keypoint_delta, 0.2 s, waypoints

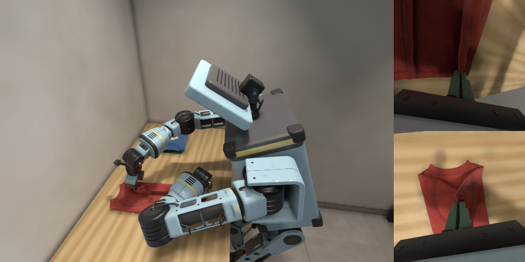R -310 781 722, -19 97 17, 8 -16 98, 4. L 35 824 726, 6 90 44, 12 -45 89, 3. Base. Camera 1650, 0 54 84, 100 -1 0

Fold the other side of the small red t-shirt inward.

R501515483495498510494498501 L499509487501496506503493515 B500500500
